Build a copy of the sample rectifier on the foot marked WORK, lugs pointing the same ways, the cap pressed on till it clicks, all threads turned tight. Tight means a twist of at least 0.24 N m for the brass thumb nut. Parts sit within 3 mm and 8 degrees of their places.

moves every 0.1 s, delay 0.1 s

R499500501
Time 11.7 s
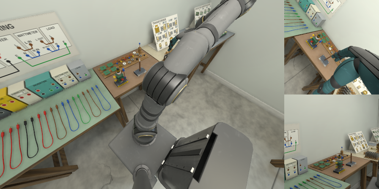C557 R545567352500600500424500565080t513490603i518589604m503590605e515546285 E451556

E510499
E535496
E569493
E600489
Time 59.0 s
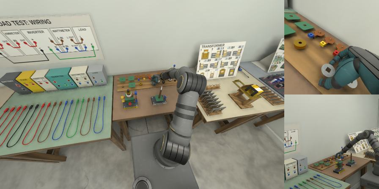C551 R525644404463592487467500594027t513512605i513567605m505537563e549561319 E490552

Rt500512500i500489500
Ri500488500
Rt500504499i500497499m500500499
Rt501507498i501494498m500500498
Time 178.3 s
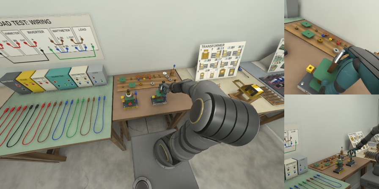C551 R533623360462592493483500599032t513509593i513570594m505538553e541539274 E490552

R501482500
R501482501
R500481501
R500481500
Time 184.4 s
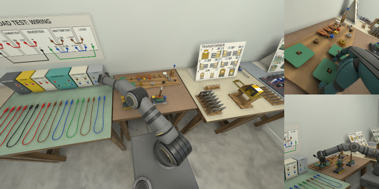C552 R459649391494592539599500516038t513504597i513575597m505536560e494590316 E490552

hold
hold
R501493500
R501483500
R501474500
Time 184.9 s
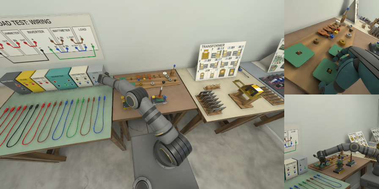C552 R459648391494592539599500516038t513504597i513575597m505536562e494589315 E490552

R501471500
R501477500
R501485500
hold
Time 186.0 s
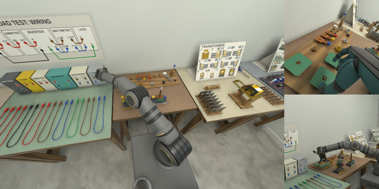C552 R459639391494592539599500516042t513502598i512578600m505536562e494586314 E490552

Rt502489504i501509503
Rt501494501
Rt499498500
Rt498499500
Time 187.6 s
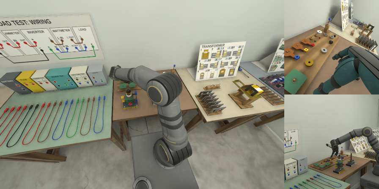C551 R493618377493592539598500517057t513492604i513587605m505536562e522547299 E490552

R550489454
R549490453
R548491452
R547492451
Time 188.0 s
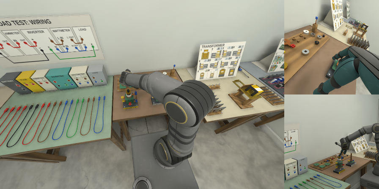C551 R509614361493592539598500517057t513492604i513587605m505536562e530540280 E490552

R546493450
R542499457499501500500e515505439
R535508471e509506458
R526520493
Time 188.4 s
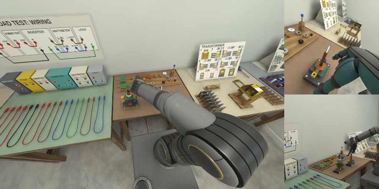C551 R523613347493592539599501517057t513492604i513587605m505536562e536540259 E490552

R514531517
R507536529
R504534530
R504525521
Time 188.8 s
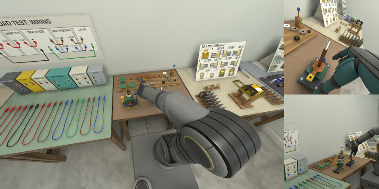C551 R527624353493592538599500516057t513492604i513587605m505536562e534539269 E490552

R503514512
hold
hold
hold
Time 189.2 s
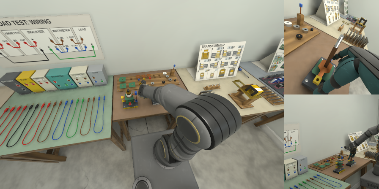C551 R528627356493592538599500516057t513492604i513587605m505536562e533539274 E490552

R504506506
R507512511
R507520511
R505522508
R502517503
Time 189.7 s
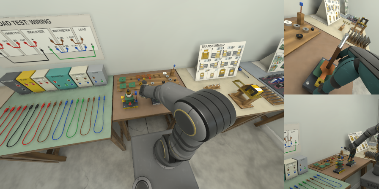C551 R529631359493592538599500516057t513492604i513587605m505536562e532540280 E490552

R501510501
hold
hold
hold
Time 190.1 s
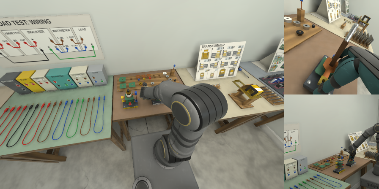C551 R529635359493592538599500516057t513492604i513587605m505536562e532540282 E490552

Rt500504501i500496501
Rt500506501i500493501
Rt500506500
Rt500501500i500496500
Rt500501500i500499500
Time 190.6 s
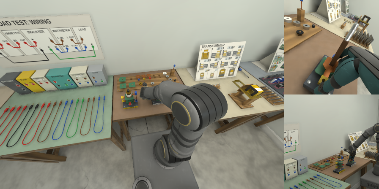C551 R529635359493592538599500516048t513497605i513581606m505536562e532540282 E490552

Rt500505501i500494501m500500499
Rt500513502i500489502m500500497
Rt500513502i500487502
Rt500513501i500487501m500500497
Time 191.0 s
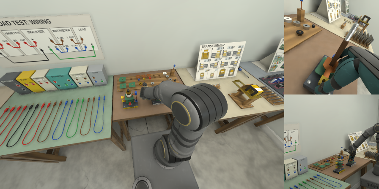C551 R529635359493592538599500516046t513498605i513579606m505536560e532540282 E490552

Rm500500497
hold
R500500501m500500497
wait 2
Rm500500498
hold
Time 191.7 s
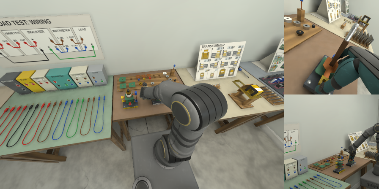C551 R529635359493592538599500516045t512499605i513578606m505536554e532540282 E490552

hold
R501498501
R501497501m500501499
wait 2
R500499500
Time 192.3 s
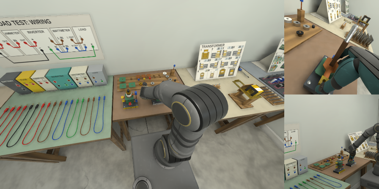C551 R529634359493592538599500516046t512499605i513578606m505537553e532540282 E490552

hold
hold
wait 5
R500495501500501500500
R500490501
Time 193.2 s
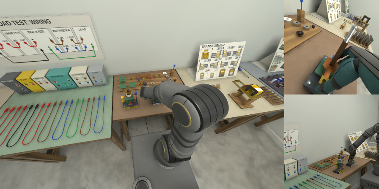C551 R529634359493592538599500516046t512499605i513578606m505537553e532540281 E490552

R500485501
R500483501
R501481501
R501481500
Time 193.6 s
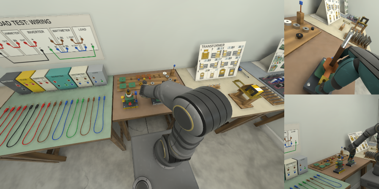C551 R529630359494592538599500515046t512499605i513578606m505537553e532539278 E490552

R501481500
R500482500
R500482501
R500482501
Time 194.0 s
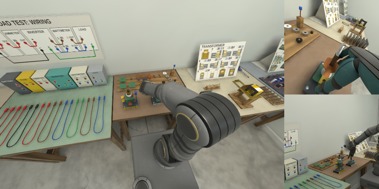C551 R529624359494592538599500516046t512499605i513578606m505537553e533539274 E490552

R500481501
R501482501
R501481501
R501480501
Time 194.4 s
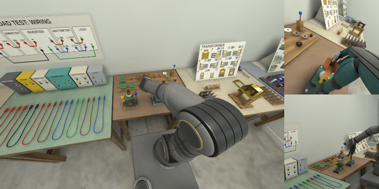C551 R529618359494592538599500516046t512499605i513578606m505537553e534539270 E490552

R500476500
R501472502
R502467512500495500500
R504465524500490500500
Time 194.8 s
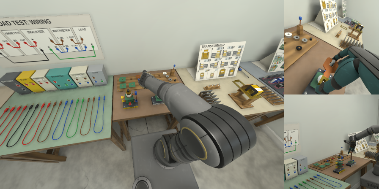C551 R529610359494592538599500516046t512499605i513578606m505537553e534539267 E490552

R505469538500483500500
R507478548500479499500
R507486552501476499500
R507493553501475500500
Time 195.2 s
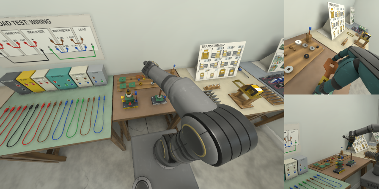C551 R531600371487592536594500534046t512499605i513578606m505537553e534539271 E490552

R506498552501474500500
R506502551501474500500
R505505550501474500500
R505508548501474500500
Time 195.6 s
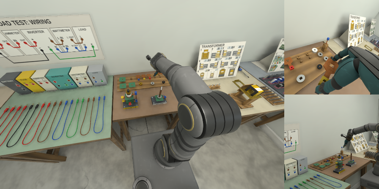C551 R532599388477592531581500559046t512499605i513578606m505537553e535540282 E490552

R504512547501474501500
R504515545501474500500
R503519544501475500500
R502522542501475500500
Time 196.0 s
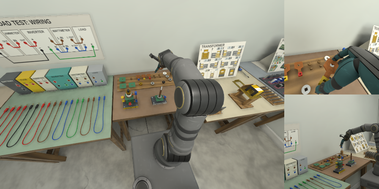C551 R532603403469592523560500580046t512499605i513578606m505537553e537543295 E490552

R501526540500475501500
R500529538500474501500
R500534535500474501500
R499538533501474501500
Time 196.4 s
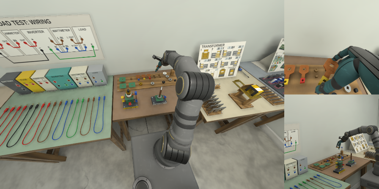C551 R532612415464593512534501594046t512499605i513578606m505537553e545551310 E490552

R498543529501474501500
R497546526501475501500
R497547520501477501500
R497546515501480501500
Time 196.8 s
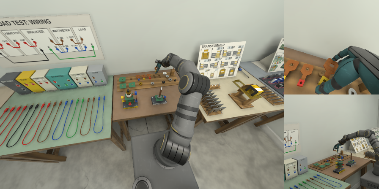C551 R531626424462592502506501600046t512499605i513578606m505537553e554567322 E490552

R498539509501483501500
R499531505500487501500
R500519502500492501500
Rt502513501m500501499
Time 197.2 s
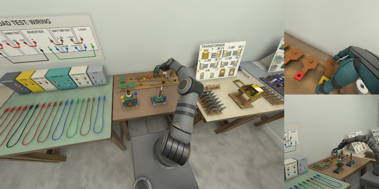C551 R531638427461592495487500599046t512499605i513578606m505537553e557578328 E490552

hold
hold
hold
hold
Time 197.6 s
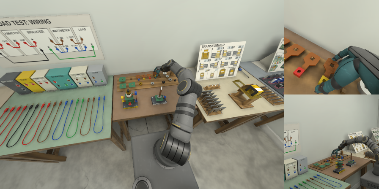C551 R531640427461592494485500599046t513499605i513578606m505538552e557579328 E490552

hold
R499499499
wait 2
R500499500t500512501
hold
